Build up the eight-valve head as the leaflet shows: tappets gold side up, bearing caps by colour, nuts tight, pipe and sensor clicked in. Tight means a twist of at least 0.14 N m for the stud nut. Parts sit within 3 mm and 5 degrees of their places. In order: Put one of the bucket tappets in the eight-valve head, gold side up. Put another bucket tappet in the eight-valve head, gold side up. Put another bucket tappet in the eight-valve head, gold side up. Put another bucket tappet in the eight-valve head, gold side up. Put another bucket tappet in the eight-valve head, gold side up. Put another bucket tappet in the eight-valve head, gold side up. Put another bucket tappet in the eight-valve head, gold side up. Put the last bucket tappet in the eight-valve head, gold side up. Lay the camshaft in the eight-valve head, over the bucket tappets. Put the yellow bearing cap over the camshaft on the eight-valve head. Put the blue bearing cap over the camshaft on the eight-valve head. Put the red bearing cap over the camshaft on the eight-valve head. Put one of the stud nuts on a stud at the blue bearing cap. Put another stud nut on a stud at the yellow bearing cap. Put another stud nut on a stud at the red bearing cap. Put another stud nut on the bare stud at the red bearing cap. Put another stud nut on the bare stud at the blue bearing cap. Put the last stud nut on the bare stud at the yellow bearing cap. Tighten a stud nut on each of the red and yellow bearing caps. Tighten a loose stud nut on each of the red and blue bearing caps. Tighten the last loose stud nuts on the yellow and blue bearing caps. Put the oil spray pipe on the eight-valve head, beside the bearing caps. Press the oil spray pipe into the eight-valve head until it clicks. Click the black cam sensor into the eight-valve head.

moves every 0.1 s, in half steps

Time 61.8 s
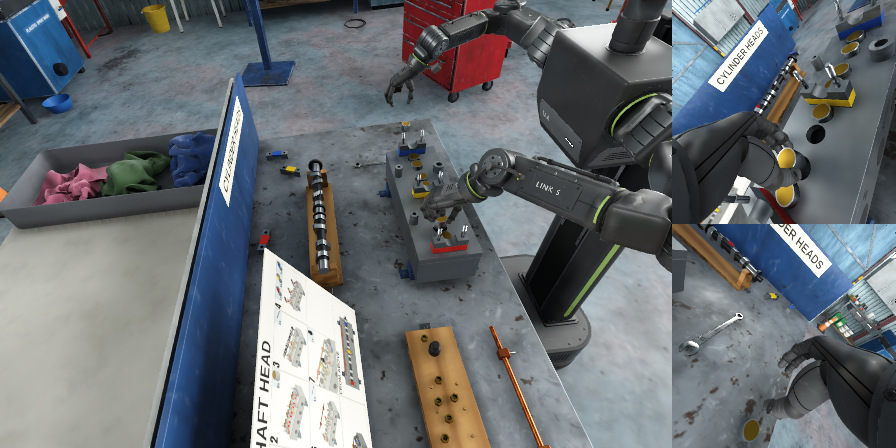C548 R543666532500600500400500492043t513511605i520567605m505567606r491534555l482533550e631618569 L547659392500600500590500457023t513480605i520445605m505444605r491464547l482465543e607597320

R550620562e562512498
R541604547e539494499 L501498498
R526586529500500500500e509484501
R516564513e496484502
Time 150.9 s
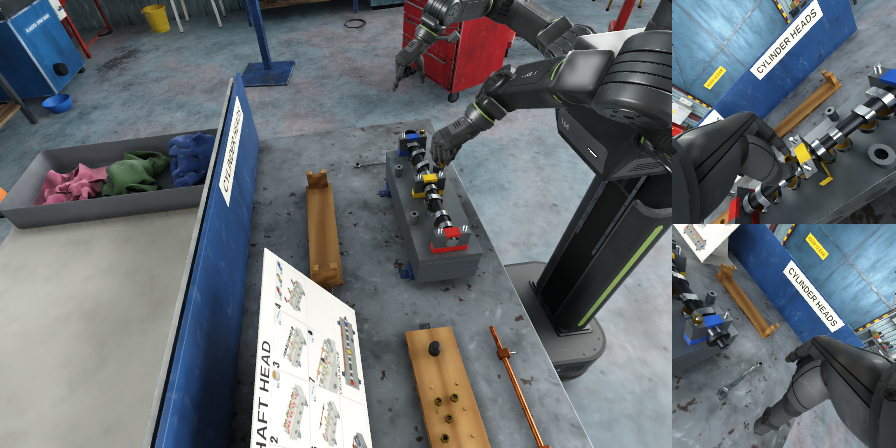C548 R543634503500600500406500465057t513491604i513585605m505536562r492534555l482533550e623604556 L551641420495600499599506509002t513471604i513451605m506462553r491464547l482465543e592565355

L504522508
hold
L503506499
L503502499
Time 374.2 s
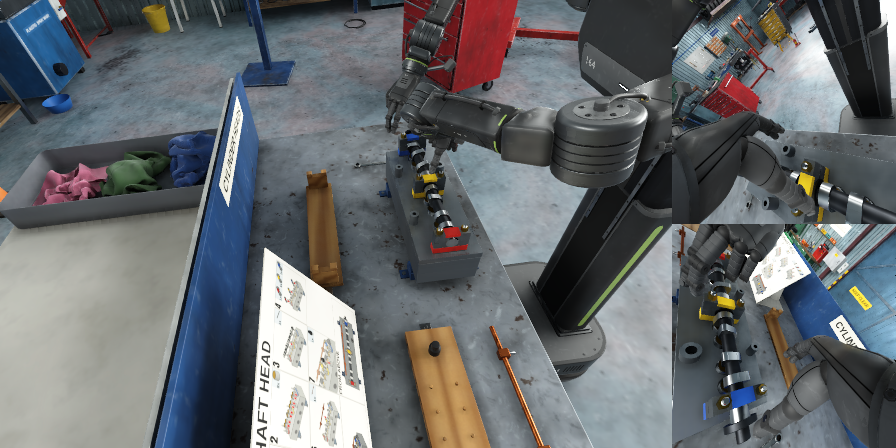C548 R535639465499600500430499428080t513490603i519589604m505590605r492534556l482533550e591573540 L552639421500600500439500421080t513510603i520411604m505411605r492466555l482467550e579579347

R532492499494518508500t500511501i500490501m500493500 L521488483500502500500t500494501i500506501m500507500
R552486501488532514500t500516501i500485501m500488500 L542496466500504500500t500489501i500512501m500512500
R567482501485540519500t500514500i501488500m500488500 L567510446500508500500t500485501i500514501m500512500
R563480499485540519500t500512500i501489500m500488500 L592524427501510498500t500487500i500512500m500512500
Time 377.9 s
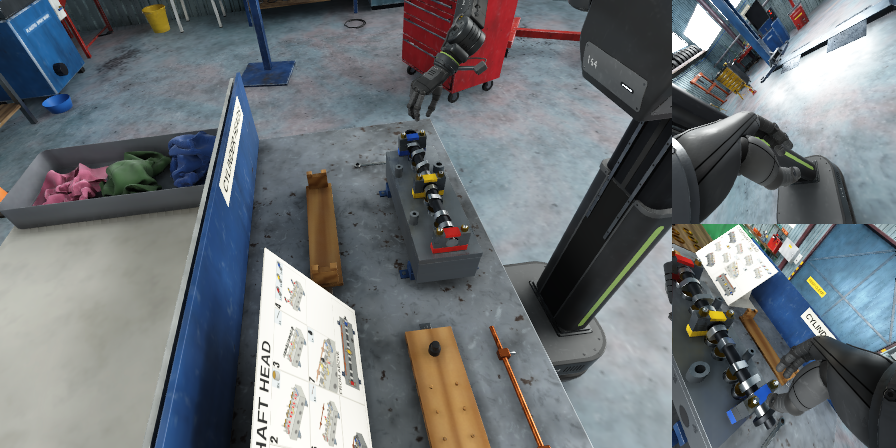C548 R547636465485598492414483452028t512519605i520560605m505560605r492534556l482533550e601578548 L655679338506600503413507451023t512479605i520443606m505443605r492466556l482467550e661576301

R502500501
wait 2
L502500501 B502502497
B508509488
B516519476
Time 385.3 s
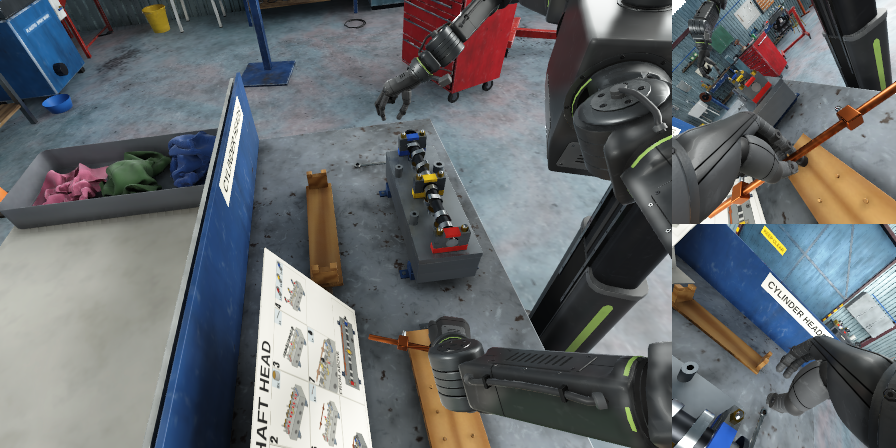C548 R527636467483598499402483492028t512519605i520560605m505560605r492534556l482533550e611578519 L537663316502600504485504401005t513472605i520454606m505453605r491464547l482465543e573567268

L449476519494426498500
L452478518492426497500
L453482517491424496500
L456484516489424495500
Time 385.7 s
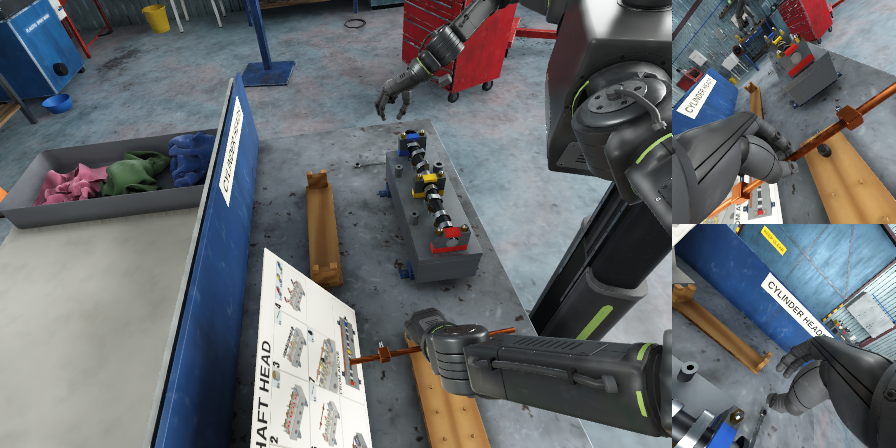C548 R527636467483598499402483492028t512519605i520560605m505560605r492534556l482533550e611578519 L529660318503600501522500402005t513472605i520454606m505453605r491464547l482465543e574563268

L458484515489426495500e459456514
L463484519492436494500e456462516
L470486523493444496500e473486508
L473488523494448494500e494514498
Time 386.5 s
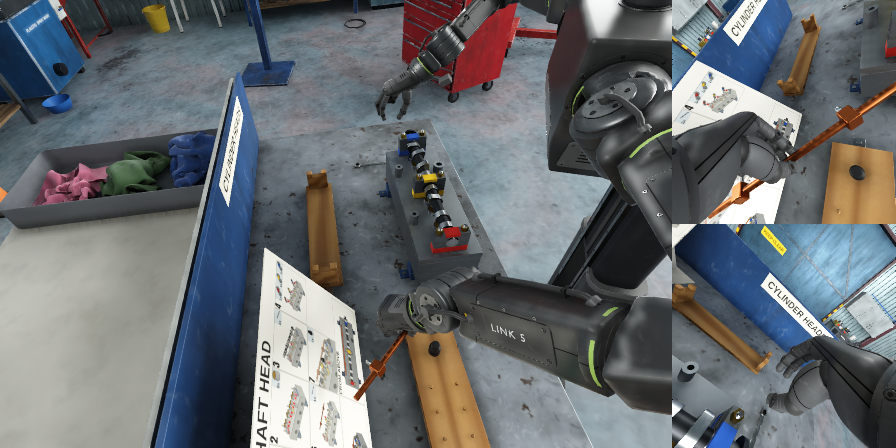C548 R527636467483598499402483492028t512519605i520560605m505560605r492534556l482533550e611578519 L517656325517598494581482444005t513471605i520454606m505453605r491464547l482465543e567564269

L472486570479438467500
L485488591480446455500
L498490611481456446500
L507488623482464440500e362588581
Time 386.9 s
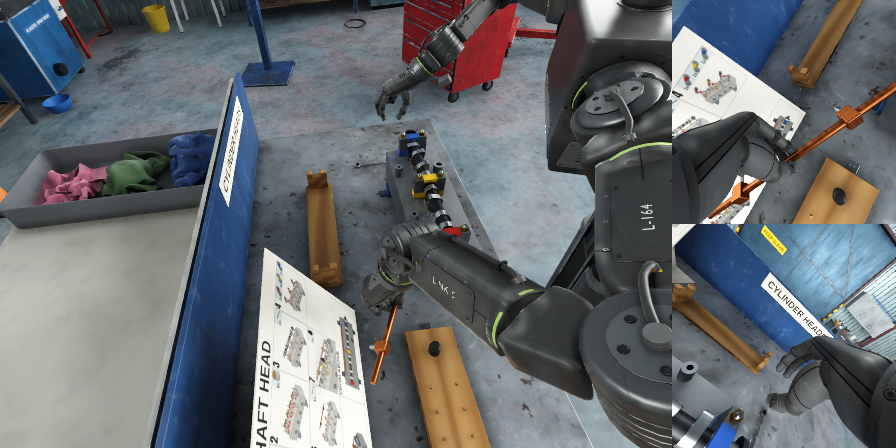C548 R527636467483598499402483492028t512519605i520560605m505560605r492534556l482533550e611578519 L514655336537593492588462472005t513471605i520454606m505453605r491464547l482465543e551577274

L513486631483470438500e360576601
L516484638488474439500e364544614
L516480641490478443500e371514625
L516476641491482448500t501489497m500504499e384496630
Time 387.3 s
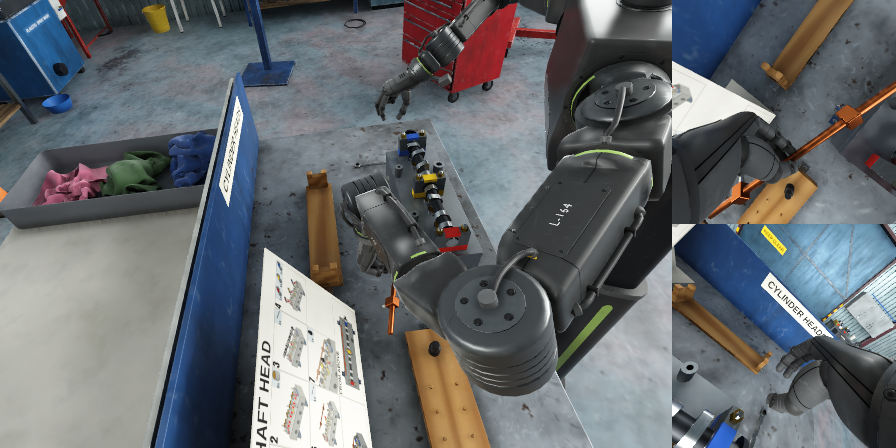C548 R527636467483598499402483492028t512519605i520560605m505560605r492534556l482533550e611578519 L517652360570571496571430492005t513471605i520454606m505453605r491464547l482465543e529586291

L518474639495486453500e398480634
L518474639497488457500e414470632
L516474638501490460500e426464640
L516474638499490461500t502489497m499506497e440466640
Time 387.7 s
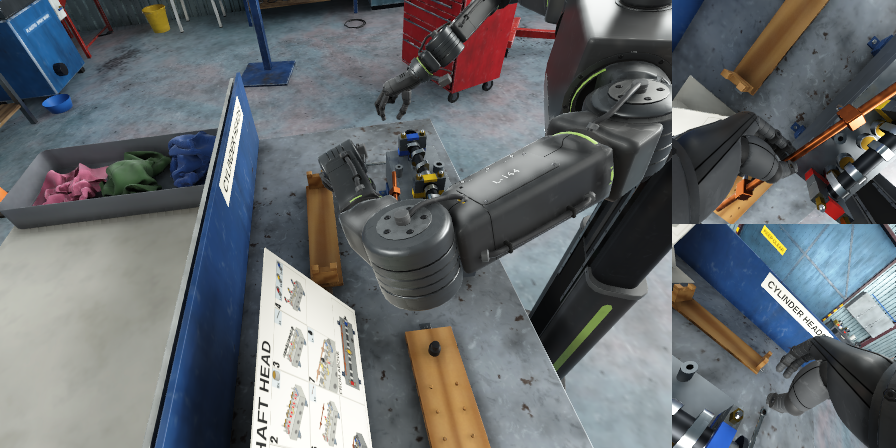C548 R527636467483598499402483492028t512519605i520560605m505560605r492534556l482533550e611578519 L520648383586550499550414498005t512471605i520454606m505452606r491464547l482465543e514583312

L516474638499490461500e452466648
L519474638499488461500e465470645
L520480631501488462500e479478640
L523488621503490463500e492502624
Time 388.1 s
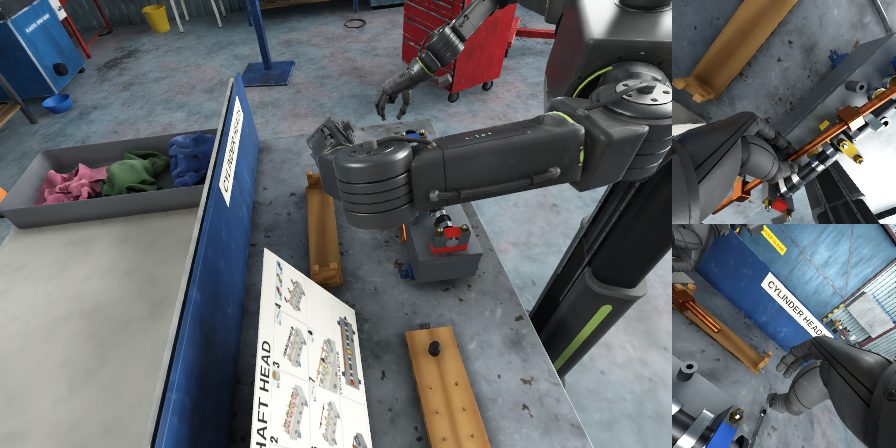C548 R527636467483598499402483492028t512519605i520560605m505560605r492534556l482533550e611578519 L523643405595530504530405502005t512471605i520454606m505453605r491464547l482465543e507578336

L529506594502492468500e500528597
L534524561502494475500e504540565
L537538532503496481500
L534542513503498485500
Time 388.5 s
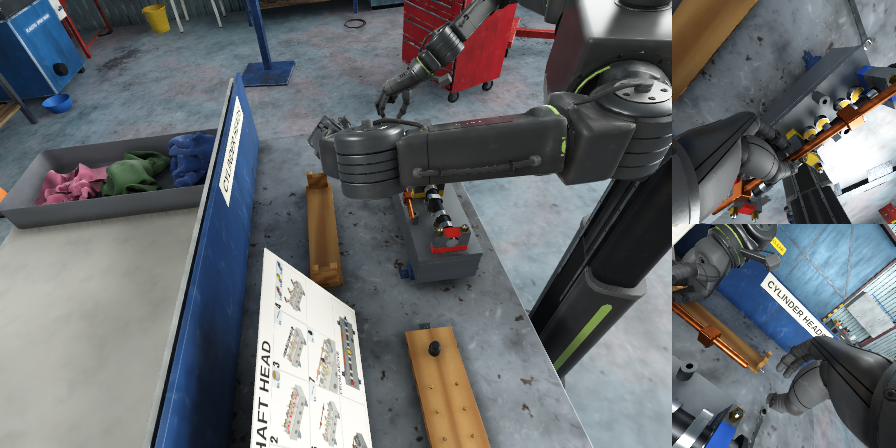C548 R527636467483598499402483492028t512519605i520560605m505560605r492534556l482533550e611578519 L527645418599515507515401502005t512471605i520454606m505453605r491464547l482465543e507582349

L525532502
L516518498
hold
L504502498
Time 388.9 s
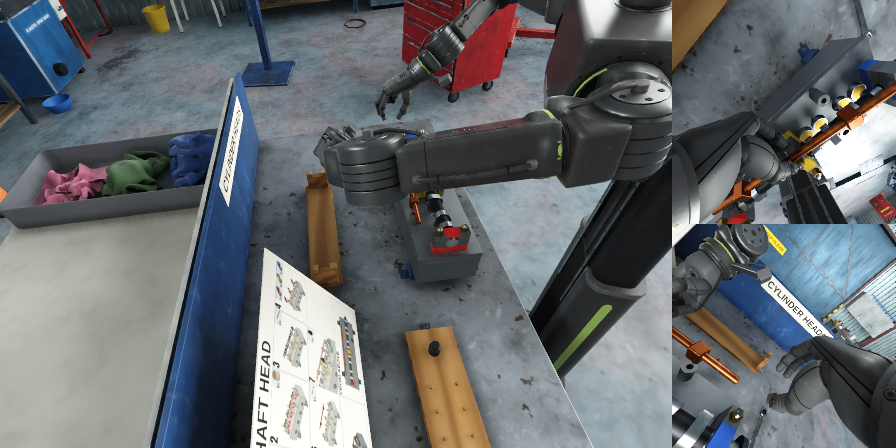C548 R527636467483598499402483492028t512519605i520560605m505560605r492534556l482533550e611578519 L530649419599511508511401501005t512471605i520454606m505453605r491464547l482465543e508586350

hold
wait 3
L501498496
L502498494
hold
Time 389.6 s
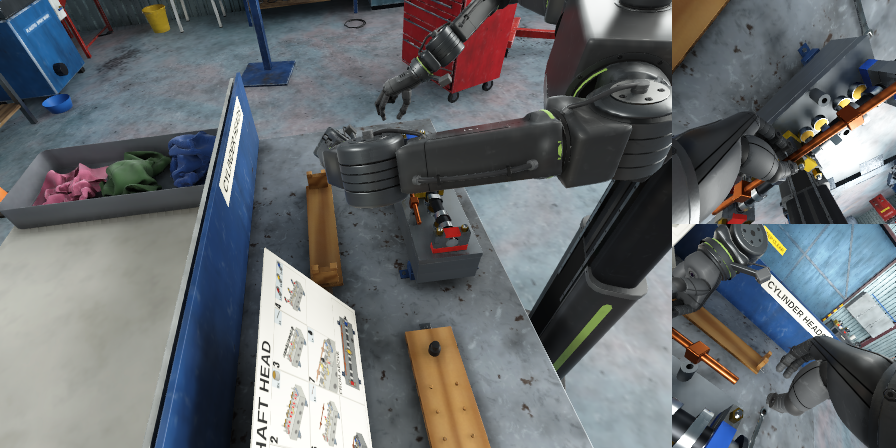C548 R527636467483598499402483492028t512519605i520560605m505560605r492534556l482533550e611578519 L530649419599511508511401501005t512471605i520454606m505453605r491464547l482465543e508586350

hold
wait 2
L502500497499498497500
L502502497500496493500
L502506494501494491500
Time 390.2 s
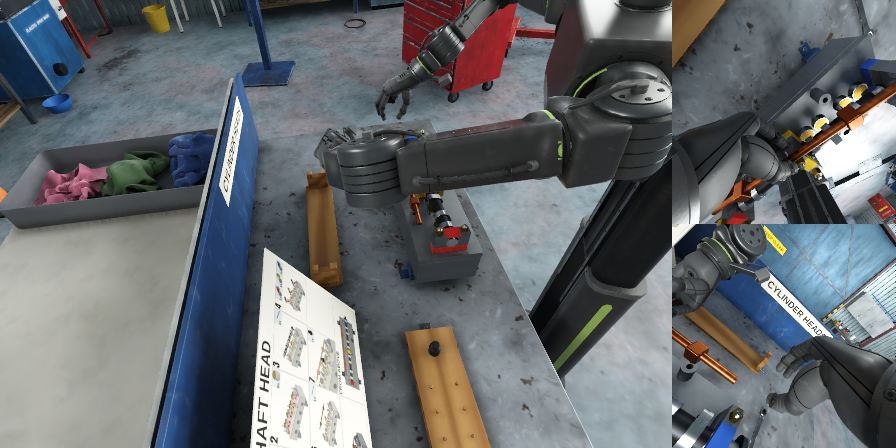C548 R527636467483598499402483492028t512519605i520560605m505560605r492534556l482533550e611578519 L530649419599509509509400501005t512471605i520454606m505453605r491464547l482465543e508587349

L502508494501494488500
L502508494501494488500
L502506494501494491500
hold
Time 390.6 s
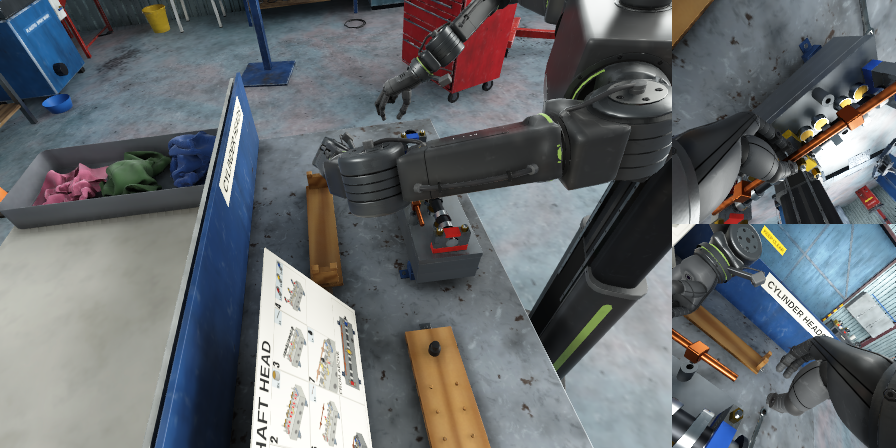C548 R527636467483598499402483492028t512519605i520560605m505560605r492534556l482533550e611578519 L530651418599503512503400501005t512471605i520454606m505453605r491464547l482465543e508590348

hold
hold
L502500497
L502504497500502500500
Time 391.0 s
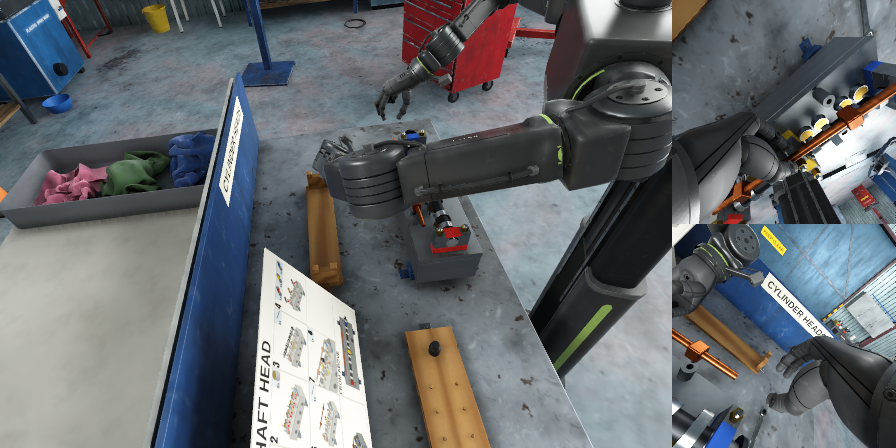C548 R527636467483598499402483492028t512519605i520560605m505560605r492534556l482533550e611578519 L530651418599502513502400501005t512471605i520454606m505453605r491464547l482465543e508590348

L502508497
L502510497
L502512497
L502512497
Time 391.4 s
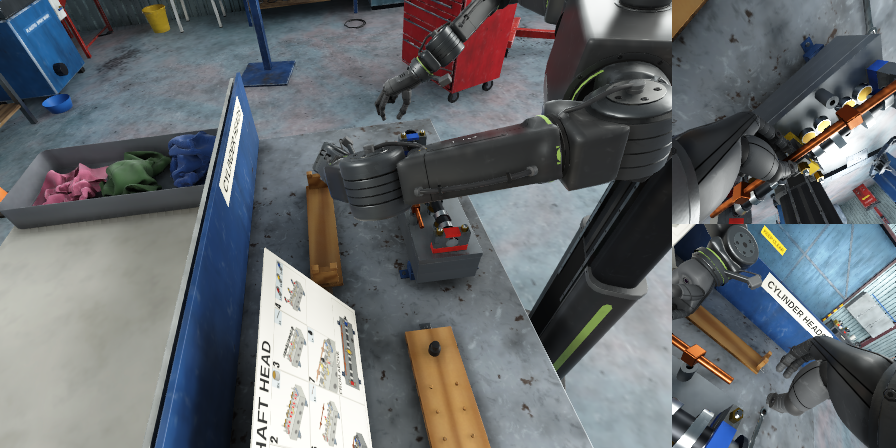C548 R527636467483598499402483492028t512519605i520560605m505560605r492534556l482533550e611578519 L531653418599502512502400501005t512471605i520454607m504453605r491464547l482465543e508591348

L503514499
L501514498
L502514497
L502514497t503488496m500504498
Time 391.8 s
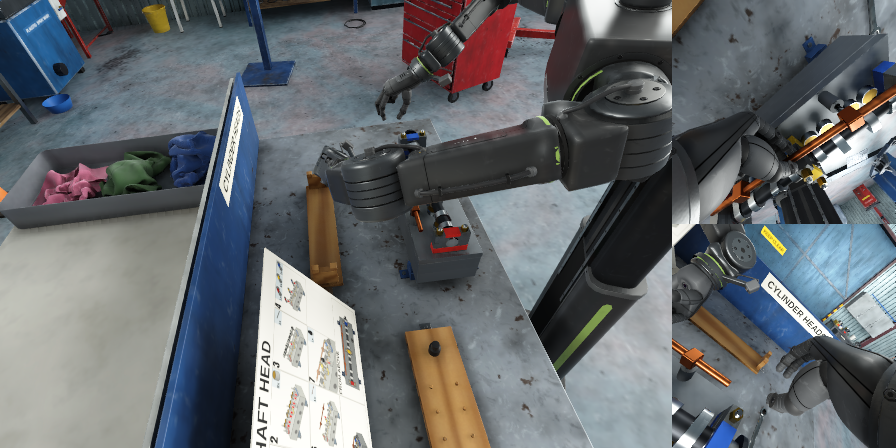C548 R527636467483598499402483492028t512519605i520560605m505560605r492534556l482533550e611578519 L531655418599502512502400501005t512472605i520455606m504453605r491464547l482465543e509593349

L502512497
L502498497
Li500504498m500502499
hold
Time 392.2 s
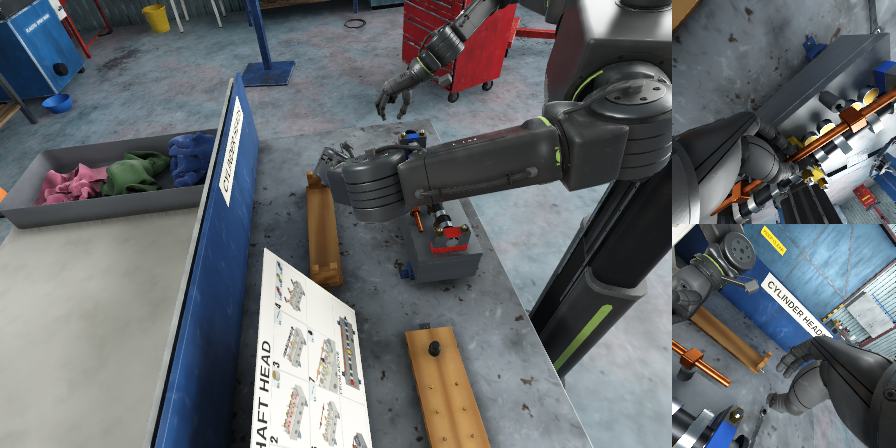C548 R527636467483598499402483492028t512519605i520560605m505560605r492534556l482533550e611578519 L531655418599502512502400501005t513473605i521456606m505454605r491464547l482465543e509593349

hold
L501498498
hold
hold
L499498497500498500500
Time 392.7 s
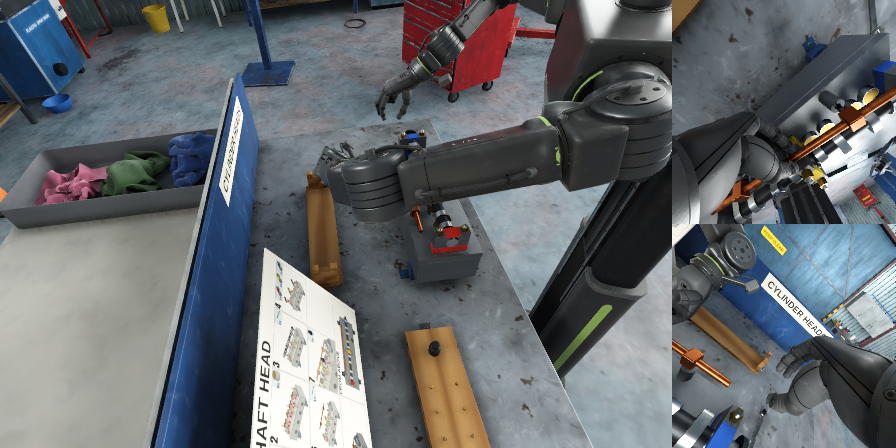C548 R527636467483598499402483492028t512519605i520560605m505560605r492534556l482533550e611578519 L531655418599502512502400501005t513472605i522455606m505453605r491464547l482465543e509593349

L499500497
hold
L501500498500500500500t501488497i497507498
L503502499500502500500
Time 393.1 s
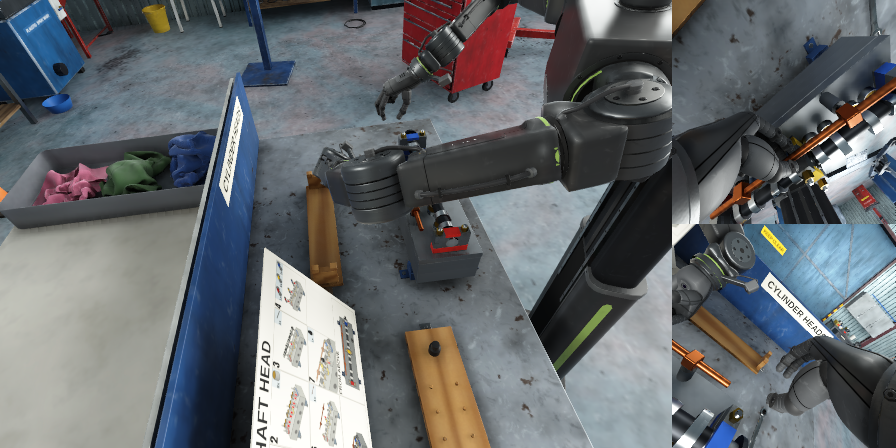C548 R527636467483598499402483492028t512519605i520560605m505560605r492534556l482533550e611578519 L530655418599502513502400501005t513471605i521454606m505453605r491464547l482465543e509593349

L504506498
L504510498
L502512497
hold
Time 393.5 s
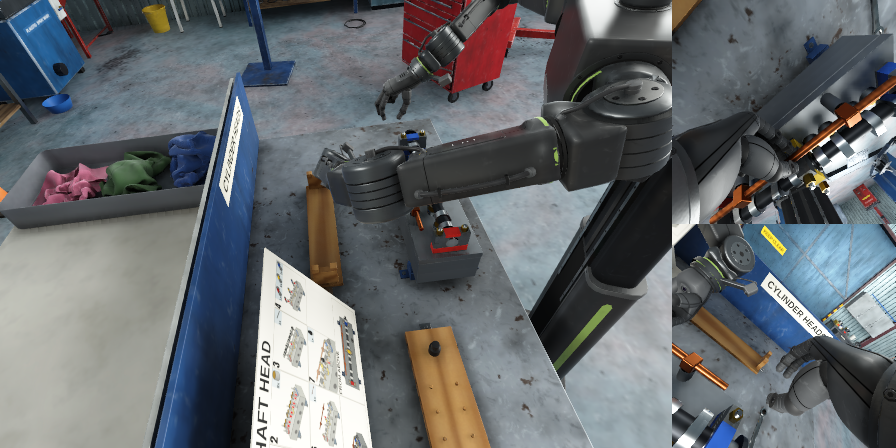C548 R527636467483598499402483492028t512519605i520560605m505560605r492534556l482533550e611578519 L530657418599502512502400501005t513473606i520455606m505454605r491464547l482465543e509594350

L502498497
hold
hold
hold
hold
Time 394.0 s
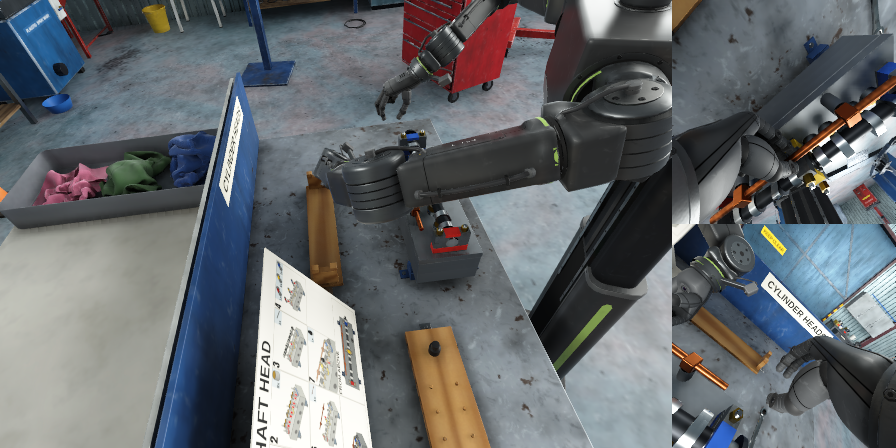C548 R527636467483598499402483492028t512519605i520560605m505560605r492534556l482533550e611578519 L530656418599502512502400501005t513472605i521455606m505454605r491464547l482465543e509594350

hold
R483504489499508497500 Lt500489496i499506498m500502499
R460512481500516493500 L501500496t500495499i499503499m500501500
R426522467499530487500 L491500496t500501500i499500500m500500499
R397532456499540483500 L478498493t500501500i499499500m500499500
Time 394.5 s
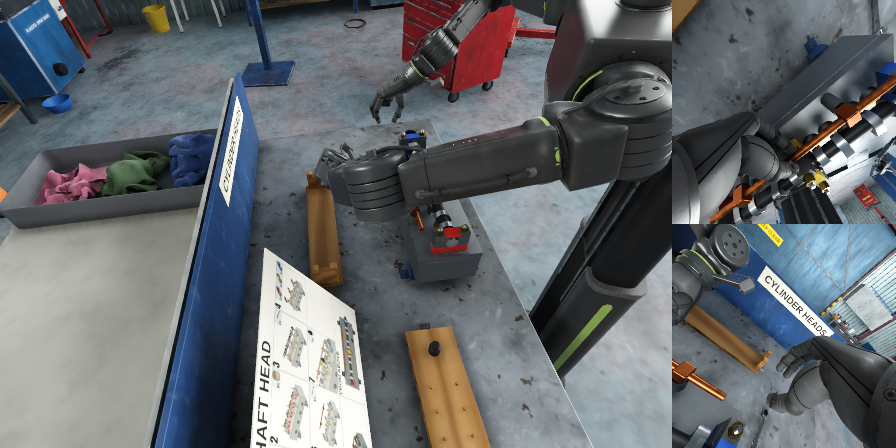C548 R522638465486599499401486500028t512519605i520560605m505560605r492534556l482533550e603579518 L530656418599502512502400501007t513473605i521454607m505453605r491464547l482465543e509594350

R381536447498548482500 L470498492t500502500i500498500m500498500
R379536443498548482500e333520415 L467494492t500499500i500500499m500499500
R397530448498542484500 L473480494502500504500t500502499i500495499m500497500r500500501l500500501
R423522461499534487500 L479464496502502511500t500506499i500490499m500492500r500503503l501503503
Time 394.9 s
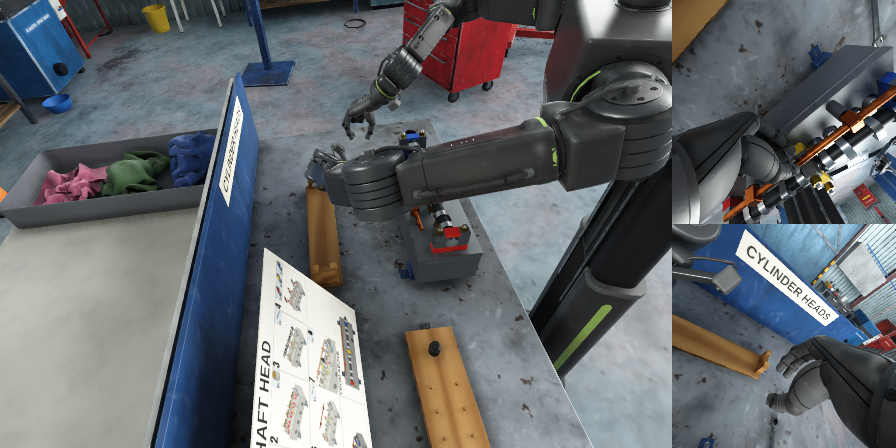C548 R503644457497600500403497525029t512519605i520560605m505560605r492534556l482533550e577582506 L525656417599502512502400501009t513474605i520452606m505451605r491464547l482465543e509594350

R456512476 L472460496503506528500t500509499i500487499m500488500r500501505l500501503
R480504487 L459464497505512547500t500507500i500490500m500491500r500501503l501502503
R494500494500504500500 L443470495507516565500t500503500i500495500r500500502l500500504
L431474495508518578500r500500502e489410488
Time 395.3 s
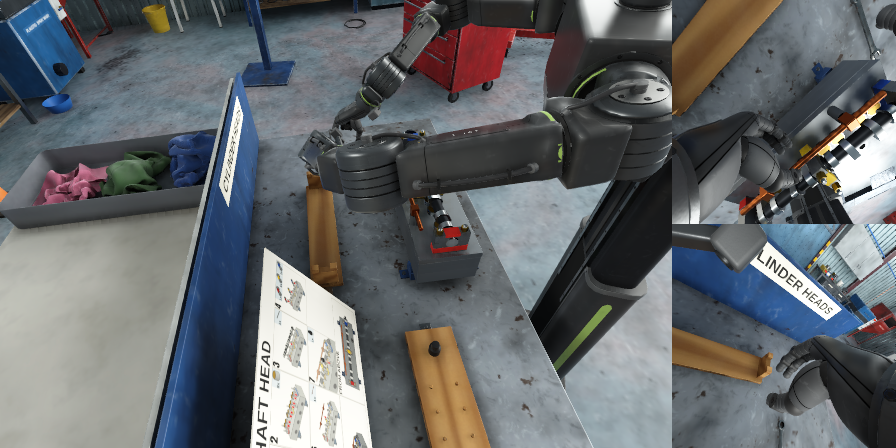C548 R497646454500600500406500533029t512519605i520560605m505560605r492534556l482533550e570583501 L519651416597523507524403498029t513482605i520440605m505440605r491466552l482467547e507585348

L425476493511520584500
L423476492512522587500r500500502l500500501
L426478492510522589500r500500502l501500501
L426478492510522589500
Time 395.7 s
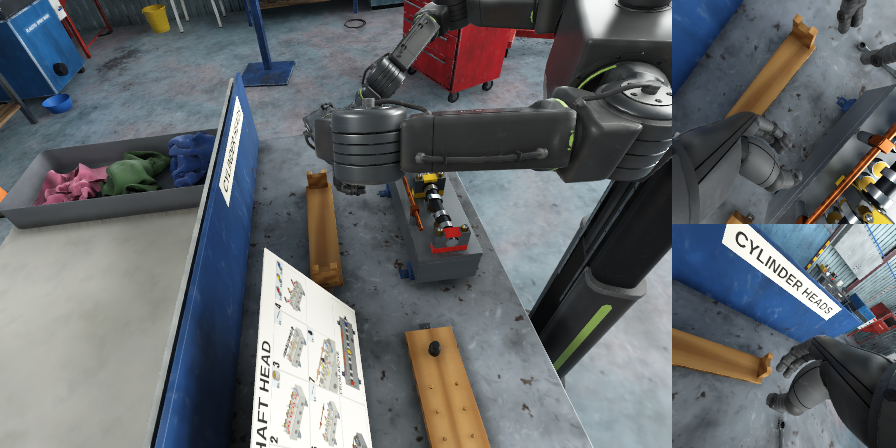C548 R497646454500600500406500534029t512519605i520560605m505560605r492534556l482533550e570583501 L505649415576565500565425488029t513482605i520440605m505440605r491466554l482467549e506570345

L429480491510522589500r500500502
L429480491510522589500r500500501e507448483
L433482492512522587500e503478481
L435484493512520583500e500504471
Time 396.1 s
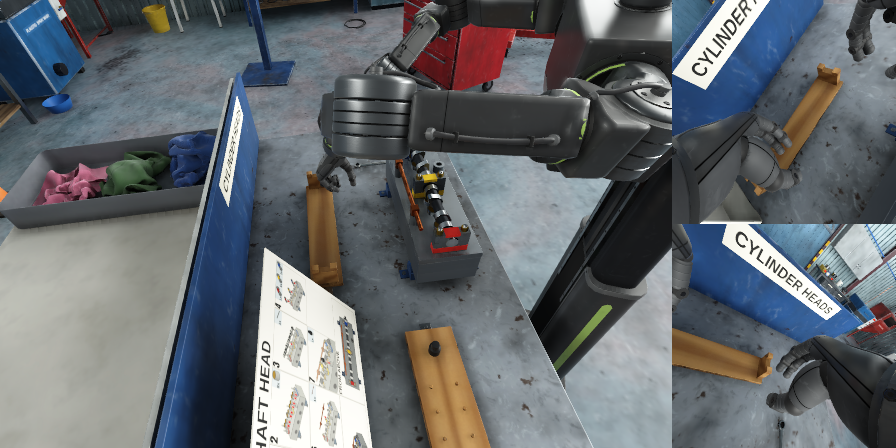C548 R497646454500600500406500534029t512519605i520560605m505560605r492534556l482533550e570583501 L492647413535594497590465475029t513482605i520440605m505440605r492466555l482467550e507561342

L447488493509518569500
L460490495508514553500
L478494497504508534500
hold
